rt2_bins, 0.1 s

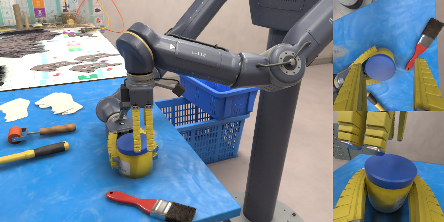R 717 37 40, 21 96 -18, 98 -22 0, 90. L 711 64 118, 0 0 -100, 51 86 0, 110. Camera 1077 643 523, -55 -71 -44, -79 61 0

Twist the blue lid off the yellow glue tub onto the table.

0 128 128 128 128 128 128 69 129 123 124 128 128 128 0
